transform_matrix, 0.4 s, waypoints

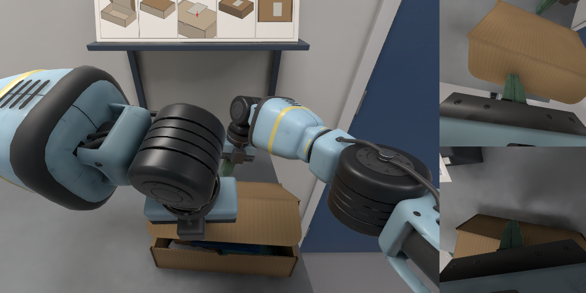R 639 -14 74, -10 27 -96, 20 -94 -29, 0. L 399 35 197, 34 1 -94, 2 -100 0, 0. Base. Head 0 36. Camera 180 0 511, 81 0 -59, 0 -100 0
right matrix: 0.976 0.196 -0.098 0.639 0.215 -0.938 0.273 -0.014 -0.038 -0.287 -0.957 0.074; gripper: 0.000
left matrix: 0.940 0.022 0.342 0.399 0.021 -1.000 0.005 0.035 0.342 0.002 -0.940 0.197; gripper: 0.000
base: 0.000 0.000 0.000
head: 0.000 0.627

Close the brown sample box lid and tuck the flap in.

right matrix: 0.976 0.194 -0.096 0.640 0.213 -0.938 0.273 -0.013 -0.037 -0.287 -0.957 0.069; gripper: 0.005
left matrix: 0.940 0.023 0.342 0.401 0.022 -1.000 0.006 0.035 0.342 0.002 -0.940 0.196; gripper: 0.005
